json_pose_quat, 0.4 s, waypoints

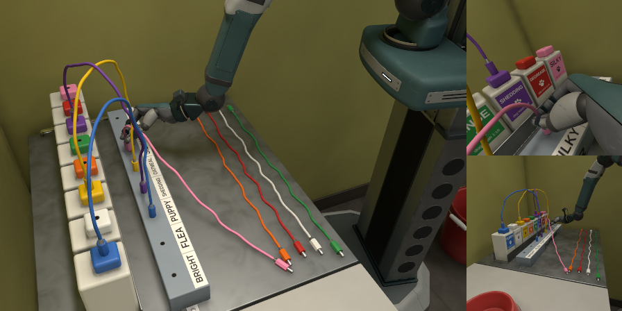R 762 -7 95, 71 53 -47, 60 -80 1, 0, tips 16 38 126, 16 55 127, 6 43 74. Base. Camera 636 862 726, -13 -76 -64, -99 16 1
{"arm": {"position": [0.762, -0.007, 0.095], "rotation": [0.161, -0.811, -0.272, -0.491], "gripper": 0.000, "thumb": [0.016, 0.038, 0.126], "index": [0.016, 0.055, 0.127], "middle": [0.006, 0.043, 0.074]}, "base": [0.000, 0.000, 0.000]}

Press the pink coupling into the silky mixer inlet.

{"arm": {"position": [0.762, -0.007, 0.090], "rotation": [0.162, -0.812, -0.272, -0.489], "thumb": [0.018, 0.069, 0.112], "index": [0.021, 0.027, 0.113], "middle": [0.006, 0.043, 0.071]}}
